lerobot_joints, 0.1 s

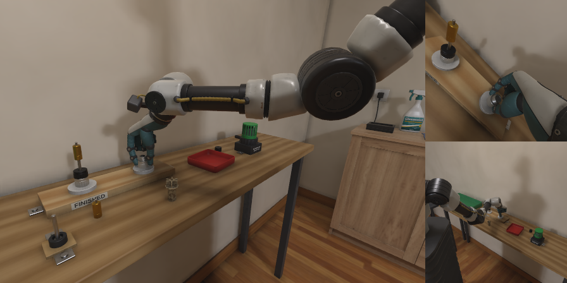R joints 29 20 56 5 -52 21, 573 -461 849, 0 0 -100, 89 -46 0, 6, tips 4 32 125, 26 61 126, 6 44 70, -10 42 62, -21 41 56. Torso joints 438. Base. Camera 358 55 1068, 5 -96 -28, -100 -6 4
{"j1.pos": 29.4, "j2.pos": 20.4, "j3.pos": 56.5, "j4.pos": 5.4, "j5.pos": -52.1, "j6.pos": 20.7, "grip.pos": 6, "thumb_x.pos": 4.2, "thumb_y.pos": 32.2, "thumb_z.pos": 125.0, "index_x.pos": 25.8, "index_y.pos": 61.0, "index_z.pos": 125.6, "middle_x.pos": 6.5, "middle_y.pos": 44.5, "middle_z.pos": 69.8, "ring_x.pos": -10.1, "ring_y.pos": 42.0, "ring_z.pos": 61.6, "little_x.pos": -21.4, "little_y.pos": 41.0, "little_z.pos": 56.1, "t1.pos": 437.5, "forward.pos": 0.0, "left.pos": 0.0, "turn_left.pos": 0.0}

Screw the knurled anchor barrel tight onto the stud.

{"j1.pos": 29.4, "j2.pos": 20.4, "j3.pos": 56.6, "j4.pos": 5.3, "j5.pos": -52.2, "j6.pos": 20.8, "grip.pos": 0, "thumb_x.pos": 16.7, "thumb_y.pos": 44.7, "thumb_z.pos": 121.0, "index_x.pos": 19.2, "index_y.pos": 48.5, "index_z.pos": 120.6, "middle_x.pos": 6.5, "middle_y.pos": 44.4, "middle_z.pos": 69.0, "ring_x.pos": -10.2, "ring_y.pos": 41.9, "ring_z.pos": 61.6, "little_x.pos": -21.4, "little_y.pos": 41.0, "little_z.pos": 55.8, "t1.pos": 437.6, "forward.pos": 0.0, "left.pos": 0.0, "turn_left.pos": 0.0}
